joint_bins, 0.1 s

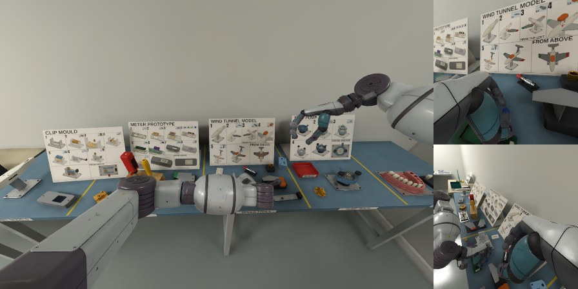R joints 90 73 -74 94 123 -70 -19, 616 -378 345, -29 31 -91, 72 69 1, 34, tips 21 31 153, 30 86 154, 6 86 154. L joints 69 9 -95 97 12 -95 132, 616 -198 12, 28 -26 -92, -82 -56 -9, 7, tips 24 -39 133, 26 -78 136, 8 -54 92. Torso joints 554. Base. Camera 134 -4 688, 79 -3 -61, -4 -100 0

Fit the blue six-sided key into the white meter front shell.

128 128 128 128 128 128 128 73 128 128 128 128 128 128 128 128 128 128 128 128 128 128 128 128 15 128 128 128 128 128 128 128 128 128 128 128 128 128
